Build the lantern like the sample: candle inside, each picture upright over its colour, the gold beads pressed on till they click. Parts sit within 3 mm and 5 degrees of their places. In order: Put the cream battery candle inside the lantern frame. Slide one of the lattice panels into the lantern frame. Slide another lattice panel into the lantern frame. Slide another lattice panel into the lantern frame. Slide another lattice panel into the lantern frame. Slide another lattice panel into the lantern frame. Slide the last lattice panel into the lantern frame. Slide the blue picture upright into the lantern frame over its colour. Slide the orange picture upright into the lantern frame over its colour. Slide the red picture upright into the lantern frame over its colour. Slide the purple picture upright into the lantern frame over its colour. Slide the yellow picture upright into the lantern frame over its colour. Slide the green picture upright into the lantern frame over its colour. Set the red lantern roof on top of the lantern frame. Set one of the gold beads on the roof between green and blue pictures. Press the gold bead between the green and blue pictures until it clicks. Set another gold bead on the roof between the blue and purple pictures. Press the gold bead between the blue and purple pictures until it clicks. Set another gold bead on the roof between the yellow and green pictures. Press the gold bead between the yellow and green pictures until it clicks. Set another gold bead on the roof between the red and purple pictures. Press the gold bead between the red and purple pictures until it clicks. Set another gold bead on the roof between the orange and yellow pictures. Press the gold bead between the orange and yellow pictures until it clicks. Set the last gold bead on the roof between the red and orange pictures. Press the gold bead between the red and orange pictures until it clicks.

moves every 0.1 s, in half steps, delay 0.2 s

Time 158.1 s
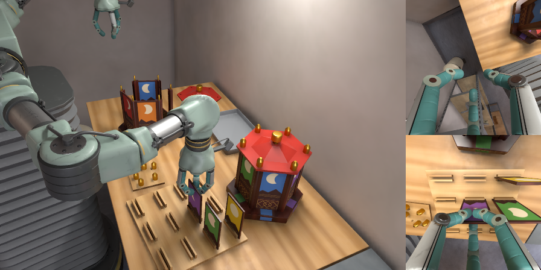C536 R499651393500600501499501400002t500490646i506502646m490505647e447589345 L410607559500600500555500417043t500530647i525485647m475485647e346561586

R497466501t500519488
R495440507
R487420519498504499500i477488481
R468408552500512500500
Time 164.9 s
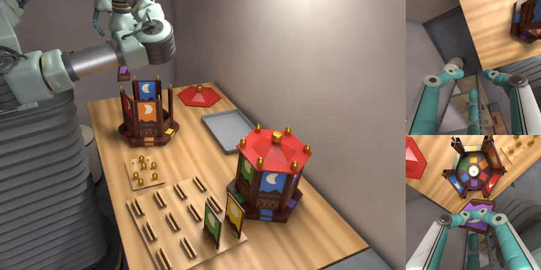C536 R437605500497600503418499443000t500493645i506501645m491504647e470569440 L410608560500600500555500417043t500530647i525485647m475485647e346561586

R495500490535500487500
R496504488540500485500
R494506487542500485500
R495508490535500487500
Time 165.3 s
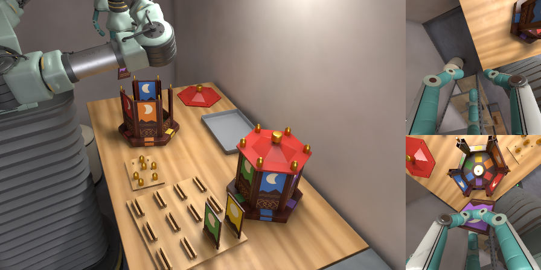C536 R437604500502599517418512443000t500493645i506501645m491504647e472573435 L410608560500600500555500417043t500530647i525485647m475485647e346561586

R496510492527500491500
R498514495
R497518497
R499516497
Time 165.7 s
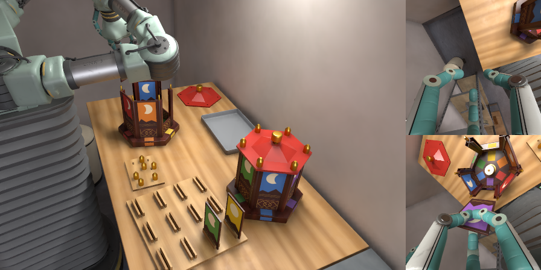C536 R437606499509593535420528447000t500493645i506501645m491504647e474578430 L410607559500600500555500417043t500530647i525485647m475485647e346561586

R499512497e502520501
hold
hold
hold
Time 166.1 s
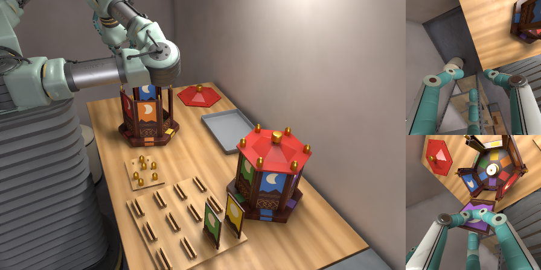C536 R437609499510593536420529448000t500493645i506501645m491504647e474581430 L410608560500600500555500417043t500530647i525485647m475485647e346561586

hold
R497506497
R498512495
R498518495
R499518496
